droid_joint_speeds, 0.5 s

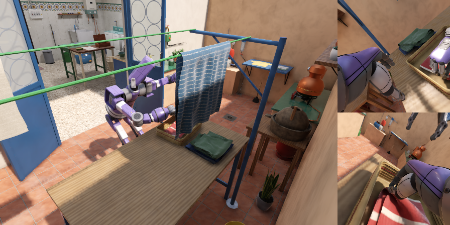R joints 110 6 -72 75 95 -53 -31, 527 206 39, 0 28 -96, 0 96 28, 0, tips 16 45 122, 21 58 126, 4 54 125, -13 49 121. L joints 127 89 -64 117 85 -64 21, 513 353 202, 26 -5 -97, -95 17 -26, 80, tips 15 1 125, 21 -94 126, 4 -94 126, -13 -94 122. Torso joints 263. Base. Camera 1448 -1046 995, -56 66 -50, 75 66 4

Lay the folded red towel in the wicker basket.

[-0.01, 0.03, 0.01, 0.01, 0.01, -0.01, -0.02, 1.00, -0.001, -0.008, 0.007, 0.000, 0.005, 0.004, -0.001, 0.003, 0.001, 0.000, 0.002, 0.000, 0.00, 0.00, 0.00, 0.00, 0.00, 0.00, 0.00, 0.17, 0.000, 0.000, 0.000, 0.000, 0.000, 0.000, 0.000, 0.000, 0.000, 0.000, 0.000, 0.000, 0.000, 0.000, 0.000, 0.000]
